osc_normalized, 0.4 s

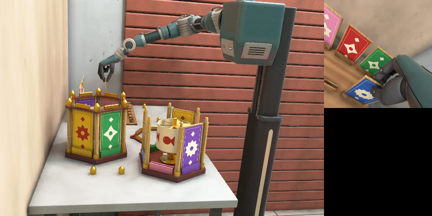R 565 -521 158, 9 -1 -100, 100 1 9, 0, tips 15 37 124, 24 51 126, 6 52 125, -9 40 63, -21 39 57. Base. Camera 547 1199 514, -16 -95 -28, -99 15 7

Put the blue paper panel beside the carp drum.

[0.006, 0.103, 0.333, 0.000, 0.000, 0.000, 1.00, 0.001, 0.006, -0.005, 0.000, 0.000, 0.000, 0.000, -0.008, 0.001, 0.001, 0.000, -0.027, -0.002, 0.005, -0.020, 0.000, 0.000, 0.000]
